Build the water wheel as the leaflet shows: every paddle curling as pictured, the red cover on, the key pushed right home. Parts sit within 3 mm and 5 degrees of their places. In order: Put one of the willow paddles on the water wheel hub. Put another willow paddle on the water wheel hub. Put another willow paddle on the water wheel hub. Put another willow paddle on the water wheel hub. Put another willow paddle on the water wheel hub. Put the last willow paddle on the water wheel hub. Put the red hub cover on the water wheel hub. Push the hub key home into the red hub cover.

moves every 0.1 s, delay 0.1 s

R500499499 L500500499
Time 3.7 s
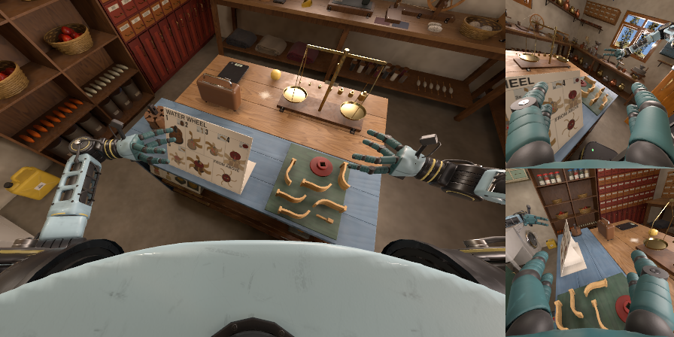C562 R584609321424525560564515576112t519434631i519566631m481566631r481434631e627533244 L434617331598510517520462409112t519566631i519434631m481434631r481566631e399605248

R500501499 L500501499
R500506499e500507500 L500506499e500507501
R499514499e500515500 L500513499e500514500
R499522499e500523500 L500522499e500522500
R500528499e501529500 L499529499e501526501
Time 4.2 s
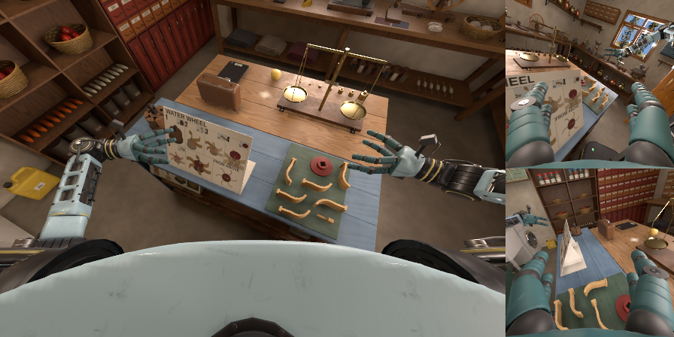C562 R584609321424525560564515576112t519434631i519566631m481566631r481434631e627533244 L434617331598510517520462409112t519566631i519434631m481434631r481566631e399606248

R500532499e502532501 L499532499e501528501
R500531499e501531500 L500531499e501528501
R500529499e500529500 L500528499e500528501
R500528499e500529500 L500528499e500528501
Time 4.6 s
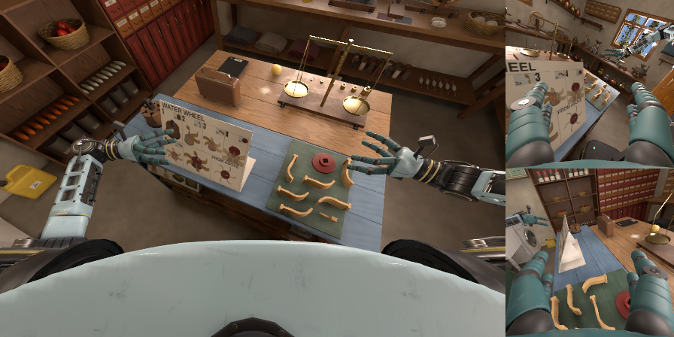C562 R584611321424525560564515576112t519434631i519566631m481566631r481434631e627534244 L434619331598510517520462410112t519566631i519434631m481434631r481566631e400606248

R500528498e500529500 L500528499e500528500
R499528499e500528500 L500528499e500528500
R499527499e500528500 L500527499e500528500
R499527499e500528500 L500527499e500528500
